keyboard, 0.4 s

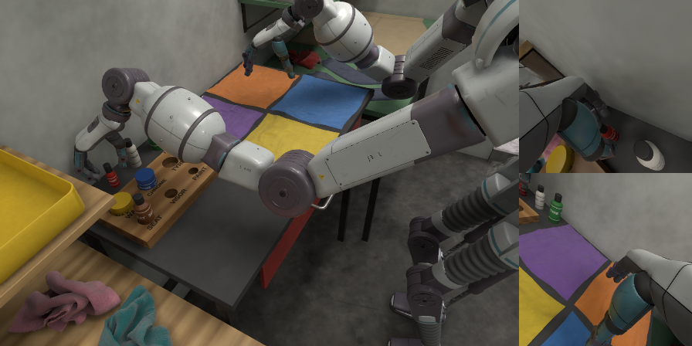R -11 590 1095, 0 100 0, -95 0 30, 119, tips 21 -14 152, 30 130 154, 6 130 155. L -450 649 744, 0 100 1, 91 0 42, 48, tips 22 -23 154, 30 -92 155, 6 -92 155. Base. Camera 1560, -5 68 73, 100 7 0

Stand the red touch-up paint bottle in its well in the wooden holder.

L> f9 x1
